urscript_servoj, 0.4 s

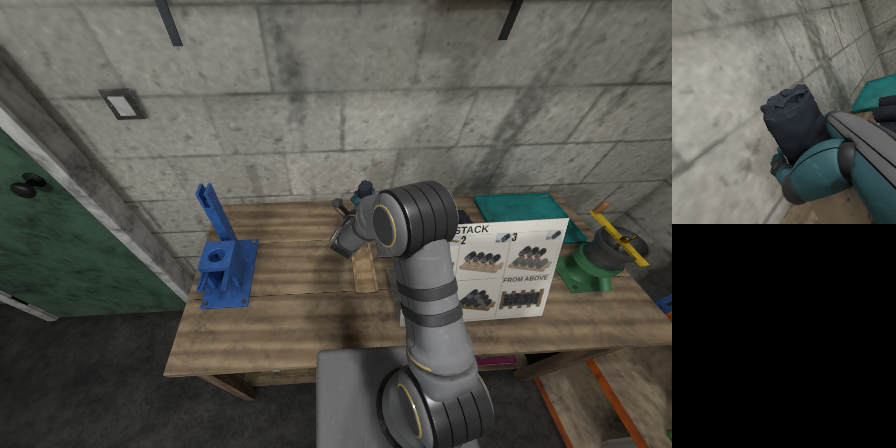R joints -12 36 7 117 47 -64 57, 598 59 215, 94 25 -25, 27 -96 6, 0, tips 20 46 94, 17 70 105, 4 41 88. Torso joints 573. Base. Head -3 50. Camera 14 155 761, 64 -3 -76, -5 -100 0
servoj([-0.2158, 0.6363, 0.1176, 2.0443, 0.8129, -1.1125, 0.9869])
rq_move(255)
set_thumb([0.020, 0.046, 0.094])
set_index([0.017, 0.070, 0.105])
set_middle([0.004, 0.041, 0.088])
set_torso([0.573])
set_base([0.000, 0.000, 0.0000])
set_head([-0.0509, 0.8717])

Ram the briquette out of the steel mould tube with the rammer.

servoj([-0.2232, 0.7740, 0.1105, 2.0030, 0.7665, -1.1904, 1.0797])
set_thumb([0.018, 0.065, 0.079])
set_index([0.017, 0.069, 0.105])
set_middle([0.005, 0.035, 0.085])
set_head([-0.0497, 0.8712])
